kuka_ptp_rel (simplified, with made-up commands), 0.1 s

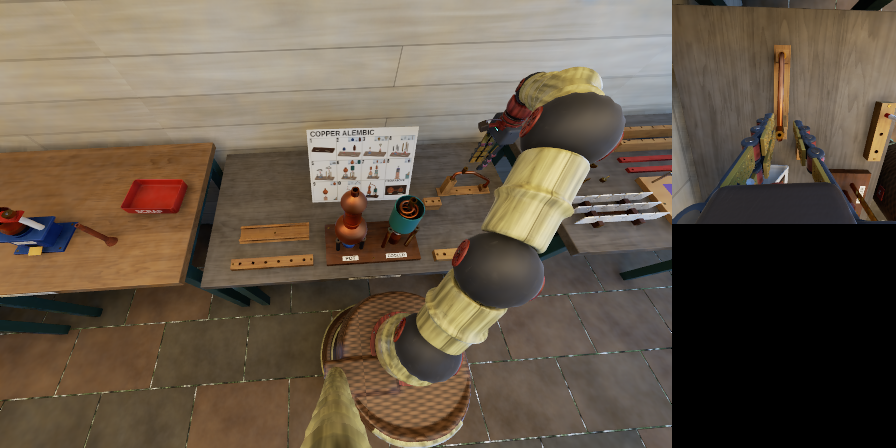R joints 34 32 20 64 0 64 52, 625 -393 201, 0 1 -100, -100 -7 0, 28. Torso joints 120. Base. Camera 42 182 873, 47 -3 -88, -6 -100 0

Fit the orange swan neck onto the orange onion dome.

PTP_REL {A1 0.17, A2 0.70, A3 0.06, A4 -0.42, A5 0.04, A6 -0.36, A7 0.72}
